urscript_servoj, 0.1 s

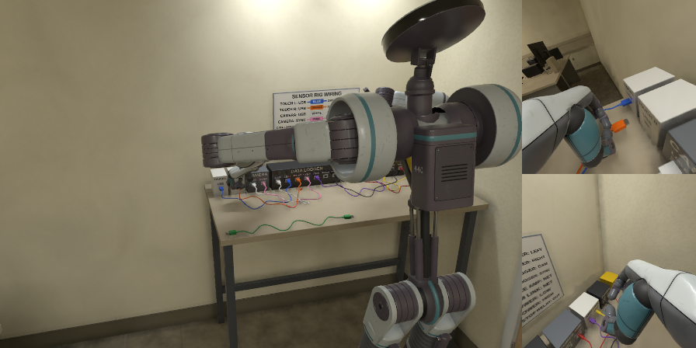R joints 82 51 -71 118 28 -107 135, 725 -270 325, 56 8 -82, 27 -96 9, 4, tips 24 41 133, 26 76 135, 9 54 93. L joints 82 43 -92 82 43 -92 140, 792 383 62, 26 1 -97, 1 -100 -1, 0, tips 24 -47 133, 28 -66 136, 9 -56 81. Torso joints 556. Base. Camera -957 671 817, 91 -21 -36, -23 -97 -2
servoj([1.4313, 0.8855, -1.2402, 2.0516, 0.4943, -1.8694, 2.3633]) # right
rq_move(247) # right
set_thumb([0.024, 0.041, 0.133]) # right
set_index([0.026, 0.076, 0.135]) # right
set_middle([0.009, 0.054, 0.093]) # right
servoj([1.4380, 0.7550, -1.6045, 1.4323, 0.7441, -1.6003, 2.4507]) # left
rq_move(255) # left
set_thumb([0.024, -0.047, 0.133]) # left
set_index([0.028, -0.066, 0.136]) # left
set_middle([0.009, -0.056, 0.081]) # left
set_torso([0.556])
set_base([0.000, 0.000, 0.0000])

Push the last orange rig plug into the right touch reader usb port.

servoj([1.4311, 0.8858, -1.2403, 2.0496, 0.4944, -1.8672, 2.3624]) # right
set_middle([0.009, 0.054, 0.092]) # right
servoj([1.4420, 0.6801, -1.6228, 1.3268, 0.7446, -1.6347, 2.3982]) # left
set_thumb([0.024, -0.051, 0.131]) # left
set_index([0.028, -0.061, 0.133]) # left
set_base([0.000, 0.000, -0.0003])
